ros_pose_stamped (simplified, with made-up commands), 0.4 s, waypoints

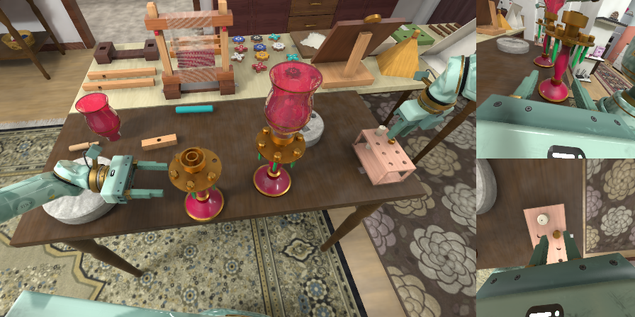R 639 -391 116, 13 6 -99, 33 -94 -1, 30. L 410 235 110, 16 -98 -11, -99 -17 0, 66. Base. Camera 137 9 599, 59 7 -80, 12 -99 0
right_pose: {position: {x: 0.6390, y: -0.3910, z: 0.1156}, orientation: {x: -0.983, y: -0.169, z: -0.070, w: 0.016}}
right_gripper: {position: 0.0301}
left_pose: {position: {x: 0.4105, y: 0.2348, z: 0.1103}, orientation: {x: 0.569, y: -0.481, z: 0.509, w: 0.431}}
left_gripper: {position: 0.0659}
base: {forward: 0.0000, left: 0.0000, turn_left: 0.000}

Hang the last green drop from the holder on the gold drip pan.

right_pose: {position: {x: 0.6404, y: -0.3914, z: 0.0900}, orientation: {x: -0.983, y: -0.168, z: -0.073, w: 0.014}}
left_pose: {position: {x: 0.4104, y: 0.2347, z: 0.1104}, orientation: {x: 0.569, y: -0.481, z: 0.509, w: 0.431}}
base: {forward: 0.0001, left: 0.0001, turn_left: 0.000}
